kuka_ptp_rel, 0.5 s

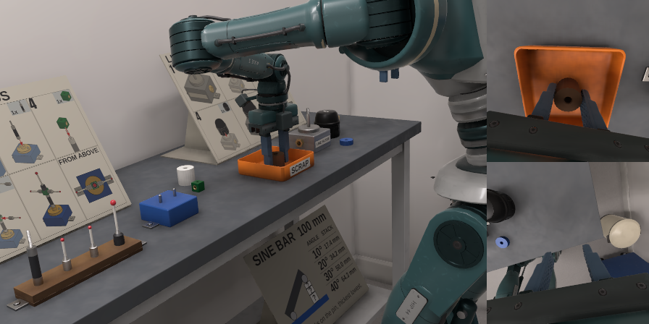R joints 108 70 -112 114 -87 83 -141, 403 -327 144, 1 0 -100, 5 -100 0, 47. L joints 83 35 -105 107 -101 74 -108, 408 118 27, 0 0 -100, -5 -100 0, 38. Torso joints 432. Base. Camera -503 1033 428, 71 -64 -30, -68 -73 -8

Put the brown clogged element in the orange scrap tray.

L: PTP_REL {A1 -0.01, A2 0.10, A3 -0.02, A4 0.17, A5 -0.07, A6 -0.01, A7 0.08}
L: GRIP(53.0)
